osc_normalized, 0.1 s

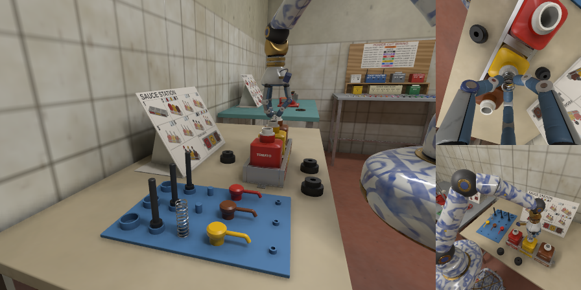R 448 -292 188, -1 1 -100, 100 1 -1, 19, tips 0 -18 146, 16 9 147, -15 8 146. Base. Camera 346 524 314, 34 -90 -29, -94 -35 -2

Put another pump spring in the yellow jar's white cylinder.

[-0.001, -0.001, -0.012, 0.000, 0.000, 0.000, 0.94, 0.000, 0.000, 0.000, 0.000, 0.000, 0.000, 0.000, 0.000, 0.000, 0.000, 0.000, 0.000]
